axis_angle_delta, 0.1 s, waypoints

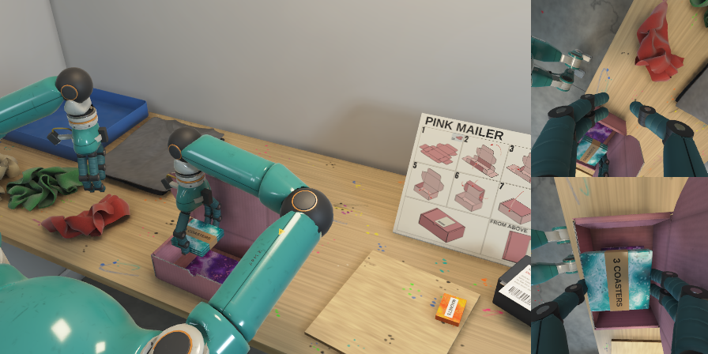R 461 -2 120, 0 0 -100, 100 -5 0, 79, tips 0 -50 146, 12 46 147, -12 46 147. L 431 236 217, 0 0 -100, 88 47 0, 29, tips 0 23 145, 12 -23 147, -12 -23 147. Base. Camera -320 -630 954, 71 41 -57, 47 -88 -4

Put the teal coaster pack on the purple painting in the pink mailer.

right position: 1.0 0.4 -5.1; gripper: 6.4; thumb: 0.0 2.1 -0.2; index: 0.0 -1.8 -0.1; middle: 0.0 -1.8 -0.1
left position: 0.1 0.0 -0.1; rotation: 0.24 0.07 0.97 0.7; gripper: 2.8; thumb: 0.0 0.1 0.0; index: 0.0 0.0 0.0; middle: 0.0 0.0 0.0
base: 0.0 0.0 0.0
